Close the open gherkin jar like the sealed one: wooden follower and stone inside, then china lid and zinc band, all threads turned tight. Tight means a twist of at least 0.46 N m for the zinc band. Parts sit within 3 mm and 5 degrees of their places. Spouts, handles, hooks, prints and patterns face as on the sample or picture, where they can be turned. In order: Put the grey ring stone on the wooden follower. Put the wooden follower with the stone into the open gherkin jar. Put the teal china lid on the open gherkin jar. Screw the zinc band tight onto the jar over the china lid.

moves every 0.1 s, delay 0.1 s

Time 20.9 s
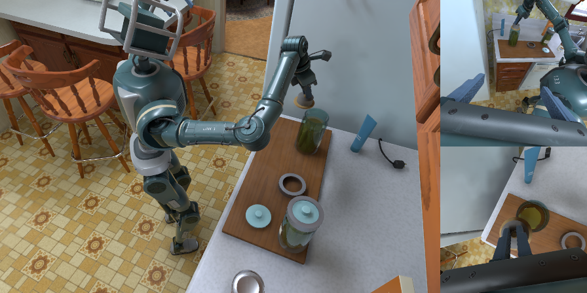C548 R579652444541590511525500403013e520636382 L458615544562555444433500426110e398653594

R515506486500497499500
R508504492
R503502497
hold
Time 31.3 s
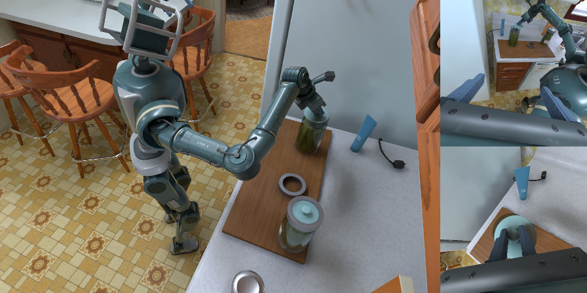C548 R586658431558578521534500406022e513645364 L457615544562555444433500426110e398653594

R507502510
R507502510
R504504506
R501505502
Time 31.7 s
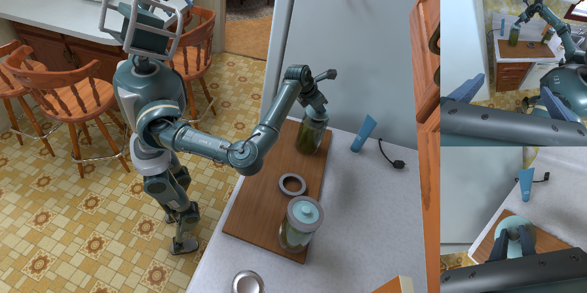C548 R589659435558579521534500406022e515645368 L457615544562555444433500426110e398653594

R500506499
R500507499
R500508500
R500507501
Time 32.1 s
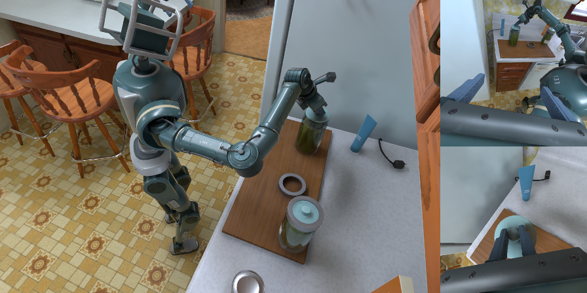C548 R589662435558578521534500406022e515646367 L457615544562555444433500426110e398653594

hold
hold
R500501500500500500510
R500501500500500500509
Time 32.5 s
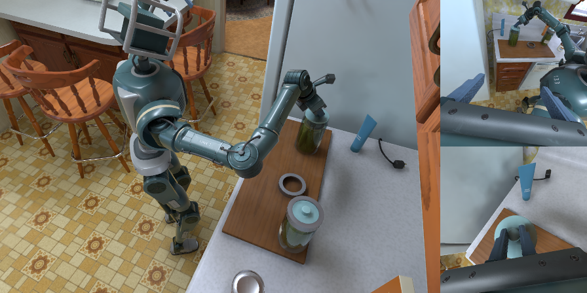C548 R589663435559578521533500406022e515647367 L457615544562555444433500426110e398653594

hold
hold
R500499499
R500494499
R499489499
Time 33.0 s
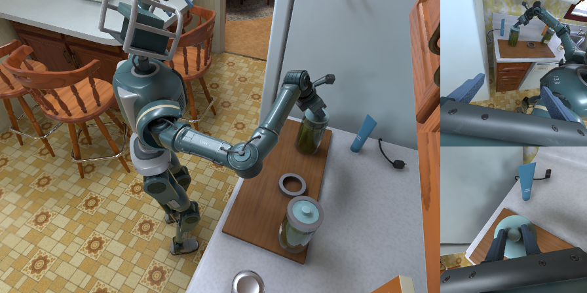C548 R589664435559578521534500406031e515647367 L457615544562555444433500426110e398653594

R496483493498498502500
R492480485495496503500
R487490474492493505500
R484504466490490507500
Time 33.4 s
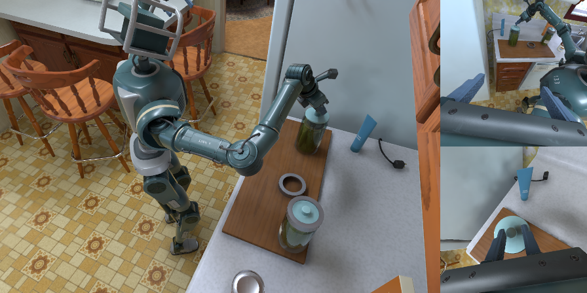C548 R588658433557580520535498407031e515644367 L458615544562555444433500426110e398653594

R483512464490488507500
R483516465491488507518
R483518467491488508500
R484520469491488508531
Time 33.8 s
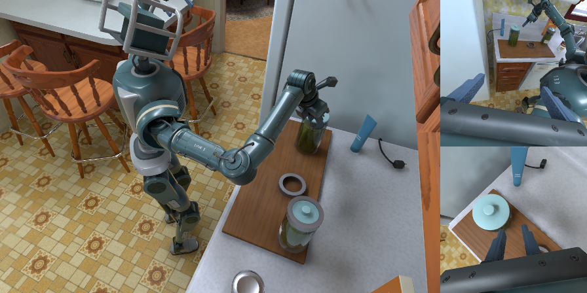C548 R580661416545588516552489415034e509646359 L457615544562555444433500426110e398653594

R485522471491488509500
R486524473491487509529
R487527475492487509500
R487528476493487508527
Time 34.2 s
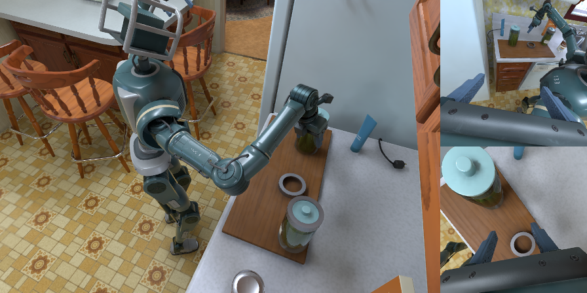C548 R573670403530595511569486429070e504649354 L457615544562555444433500426110e398653594

R487529477494487509500
R488531478494487509522
R489533480494487509500
R490533482495487509500
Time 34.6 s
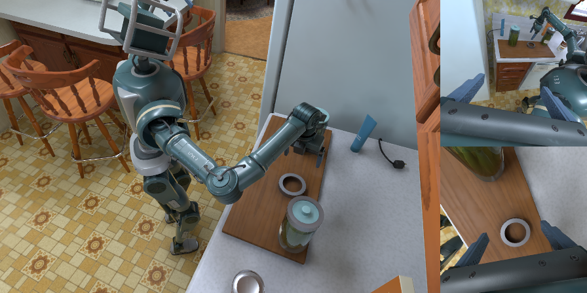C548 R568683393516599506583490446106e501653350 L457615544562555444433500426110e398653594

R492531485496488508500e497503497
R493527488497490507500 Le499500500
R495519492498493505500
R497513495499496503500
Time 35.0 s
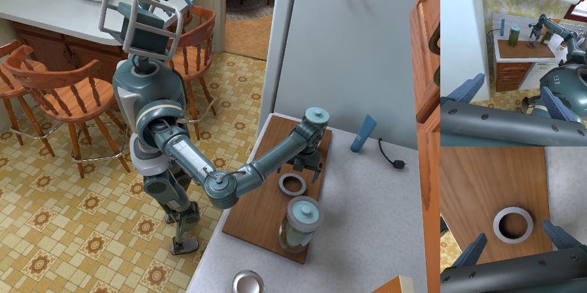C548 R564696387504600501592497460110e499655348 L457615544562555444433500426110e398653594

R499506498
hold
R500500500499500500500
hold
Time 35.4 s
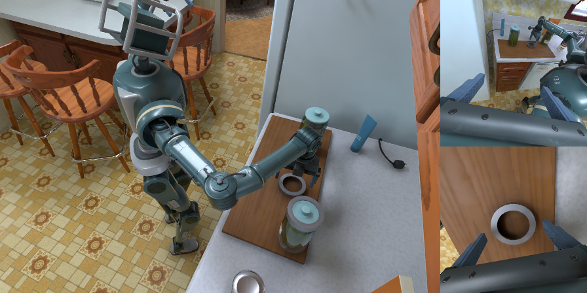C548 R563700385500600500594500465110e499656348 L457615544562555444433500426110e398653594

hold
R500504501
R500509501
R500516500
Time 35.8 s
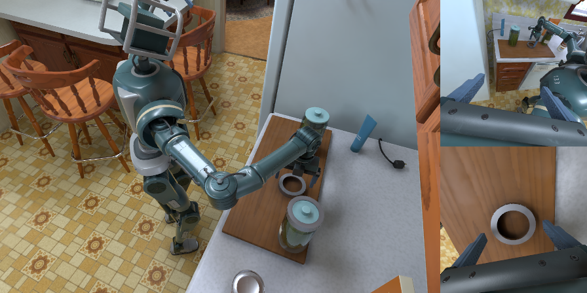C548 R563700385500600499594500466110e499656348 L457615544562555444433500426110e398653594

R500521500
R500519500
R500512500
R500506500
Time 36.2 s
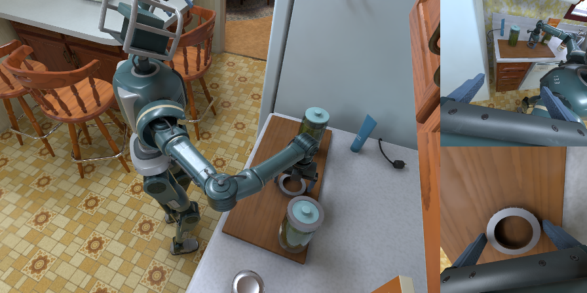C548 R563708385500600499594500466110e499658348 L457615544562555444433500426110e398653594

hold
hold
hold
R500500500501500500481
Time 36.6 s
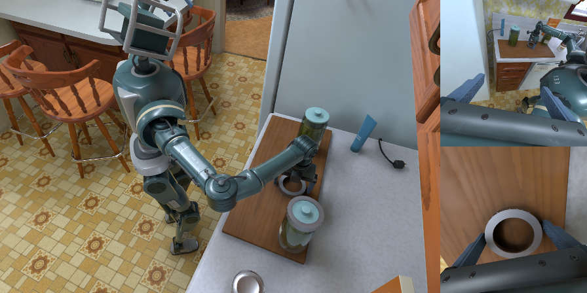C548 R563710385500600499594500466110e499658348 L457615544562555444433500426110e398653594

hold
hold
hold
hold
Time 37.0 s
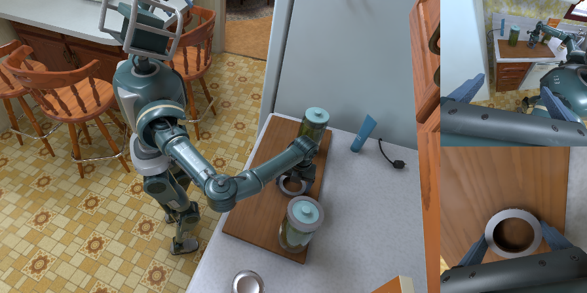C548 R563710385500600500594500466095e498658348 L457615544562555444433500426110e398653594

hold
R500497500 L502502498
R500491500 L505506495
R501482501500498500500 L511512489499499499500
R501472502499495500500 L517518484
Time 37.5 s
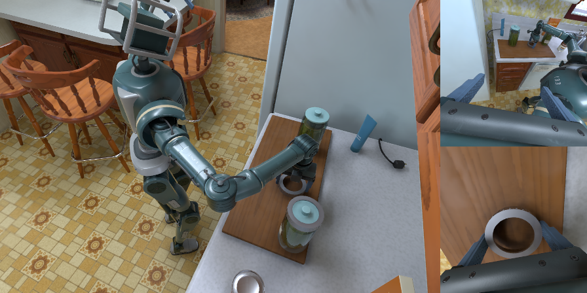C548 R563708385500600500594500466095e498658348 L459617542562555444433500426110e402655595

R502466503499491500500 L523523479499499499500
R502465504500486500500 L526526473499499498500
R503467505500483500500 L530527470498499497500
R504469506500483501500 L532526470
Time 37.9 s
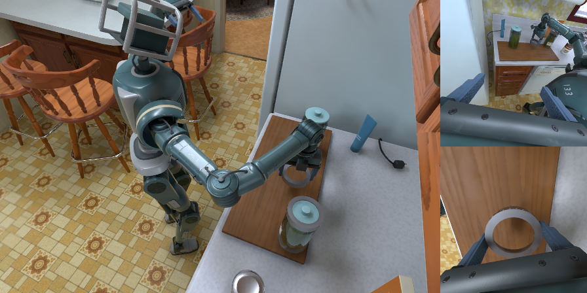C548 R564695387500600500598500479095e500655349 L468626534564553444434500425110e416663597

R504470508500483500500 L533526470499499498500e512504500
R503472508500483500500 L532525470498499497500e518505499
R504473508500482500500 L533524469498499498500e528503498
R505473510500482500500e509486511 L535523469498499498500e537505496
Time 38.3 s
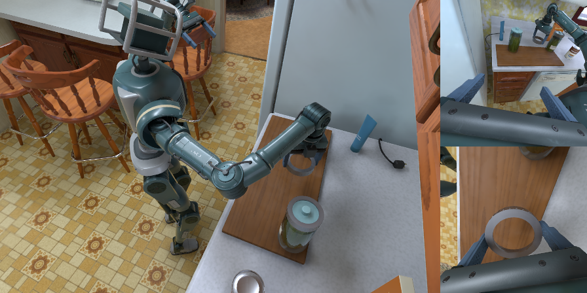C548 R566680390500600500600500509095e504651353 L485639519567549444436500424110e422666597

R506474511500483500500e509484512 L535522469498499497500e543509492
R506476512500483500500e508482513 L535522469498498497500
R507478514500483500500e509482515 L535521469498498498500
R508480516500483500500e508481516 L536521469498499498500
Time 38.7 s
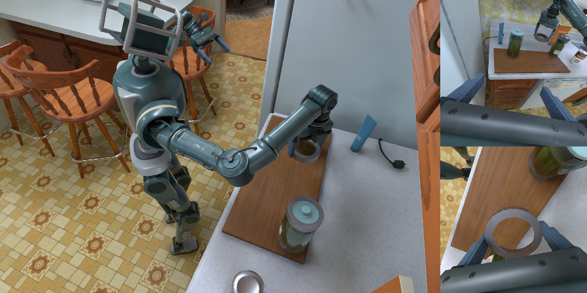C548 R568669395500600500594500535095e508644359 L500649506570545444437500422110e441669594

R510483520500483500500e509481519 L537521469498499498500
R512485524500483500500e510480523 L537521470498498498500
R515488530500483499500e512479528 L537520470499498498500
R518490537500485499500e514482535 L538520470499498498500
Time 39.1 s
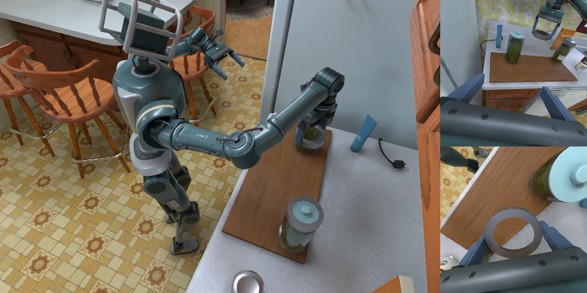C548 R573662405500600500581500558095e513636368 L516658492572542444439500421110e459676584

R520492542500488500500e516487542 L538520469498498497500
R521495543500493500500 L539520470
R520498541500497499500 L539520470499498498500
R518500537 L539519470498498498500
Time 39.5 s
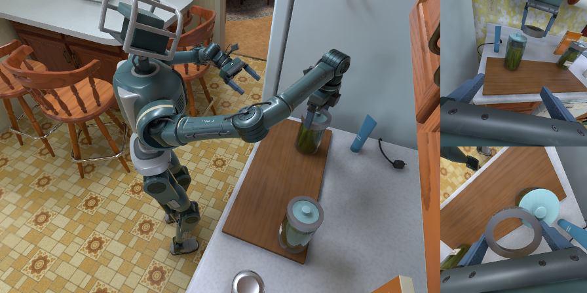C548 R580659421500600500572500570095e519630386 L531665480574538444440500420110e472684571

R515500529 L538519469498499498500
R510500520 L539519469499499498500
R505500510500494500500 L539519469499498497500
R502500503500484500500 L539519469499498497500
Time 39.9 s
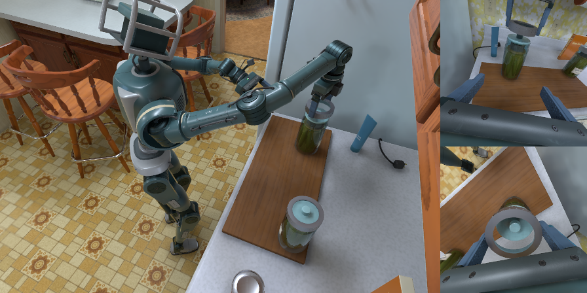C548 R587659434500600500571500570095e523629403 L548673466576534445441500419110e480690557

R500500500500473500500 L539519470499498498500
R500500499500464500500 L540519470498498498500e512502466
R500500499500459500500 L538518472
R500500500500458500500 L533516475499499498500
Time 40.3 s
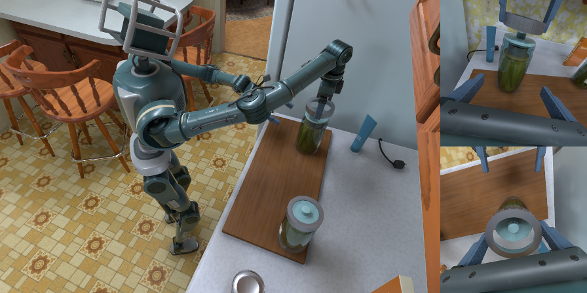C548 R587659435501600500540500592095e523630404 L564681452578530446443499418110e486693542

R500499500500462500500 L526513481
R500499500500469500500 L518510488500499499500
R500500500499479500500 L511506495
R499500500499490500500
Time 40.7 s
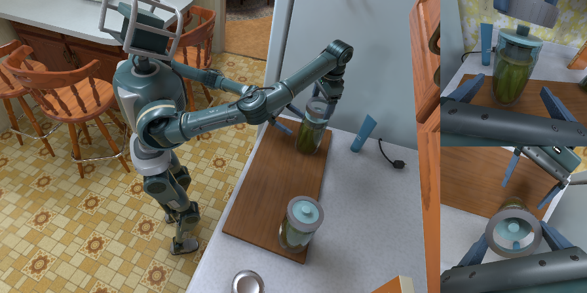C548 R587659434501600500481500598095e523630404 L576686443579527446444500417110e489693531

hold
hold
hold
R500504500 L505502497
R500509500501500501500 L511504494
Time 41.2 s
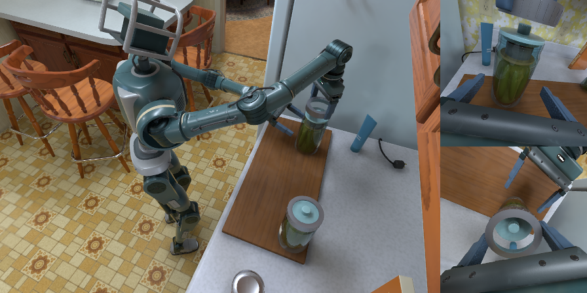C548 R587659434501600500476500597095e523630404 L577686443580527446444500417110e489693530

R500511500 L516507490
R500509500 L520508488
R500508500 L521509487501499500500
R500508500 L520508488
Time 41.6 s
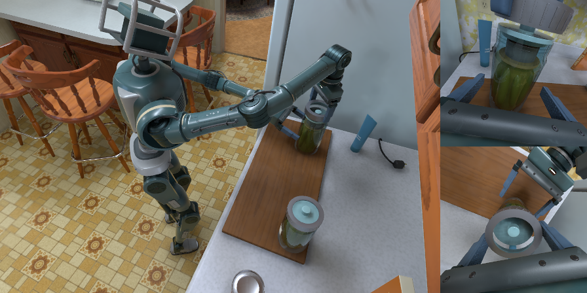C548 R587663435500600501476499597095e524632402 L582689440580528446444500417110e490690523

R500508500 L516507490
R500508500 L512505493
R500507500 L507502496
R500506500
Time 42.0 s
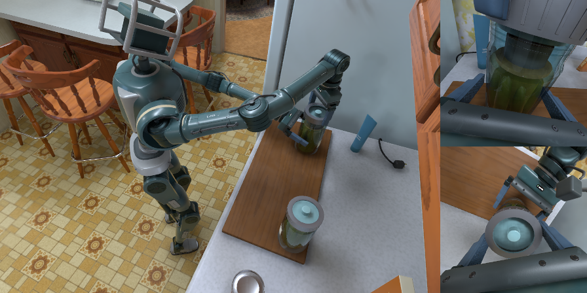C548 R587666434500600501476499597095e524634400 L590692435580528447445501417110e492686515

hold
hold
hold
L500501500500500500478
hold
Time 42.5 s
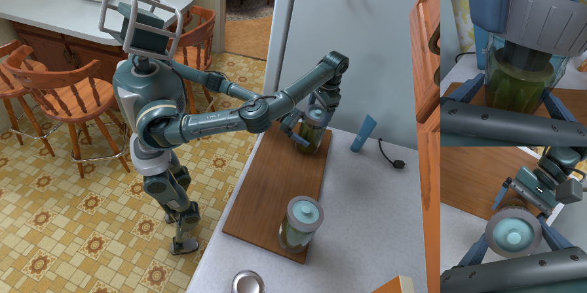C548 R587668435500600500476500597095e524634399 L591692435580528447445501417110e492686514

hold
hold
hold
hold
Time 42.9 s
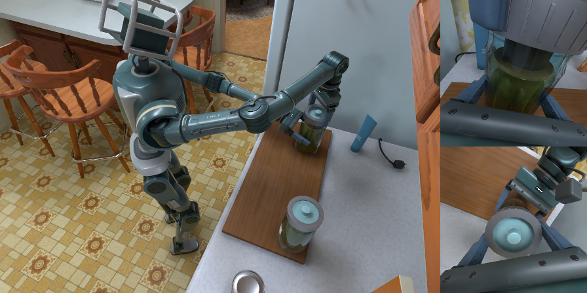C548 R587668435500600500476500597095e524634399 L591692435580528447445501417094e492686514

R500501500500502500500
R500502500500514500500
R500502500500527501500
R500502500500540501500
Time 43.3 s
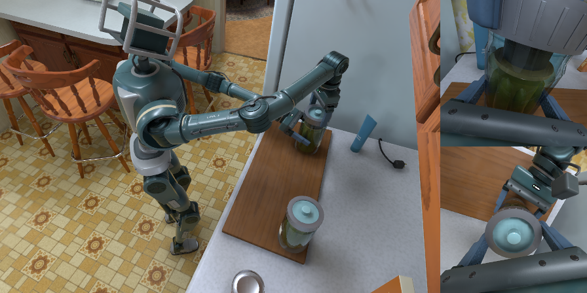C548 R587668435500600500485500599095e524634399 L591692435580528447445501417094e492686514

R500502500500549500500
R500502500500553500500
R500502500500554500500
R500502500500554500500
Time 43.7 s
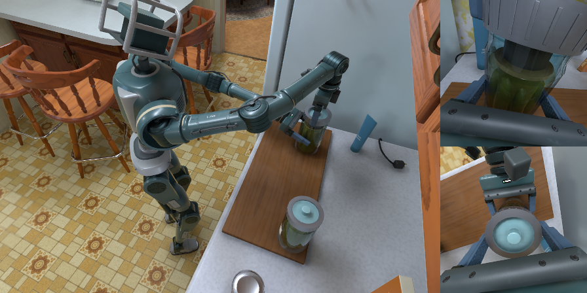C548 R587668435500600500559500581094e524634399 L591692435580528447445501417094e492686514

R500502500500554500500e498496499
R500502500500554500500
R500502500500554500500
R500502500500554500500
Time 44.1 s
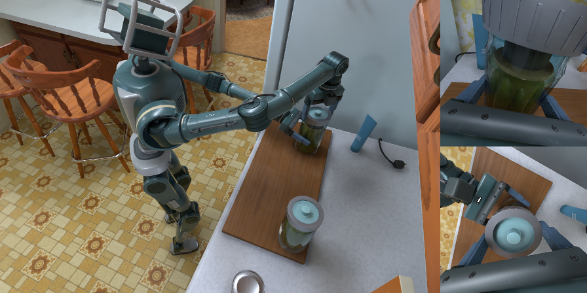C548 R587668435500600500599500513094e524633399 L591692435580528447445501417094e492686514

R500502500500554500500
R500502500500554500500
R500502500500554500500
R500502500500553500500
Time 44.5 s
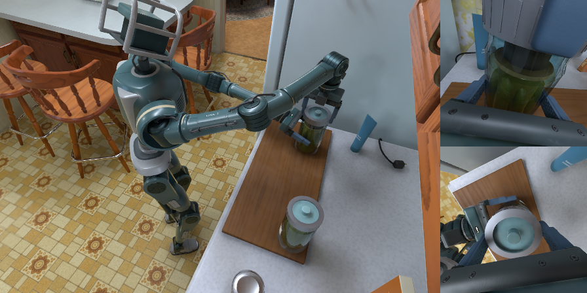C548 R587668435500600500584500446094e524633399 L591692435580528447445501417094e492686514

R500501500500553501500
R500501500500554501500
R500501500500554500500
R500501500500553500500
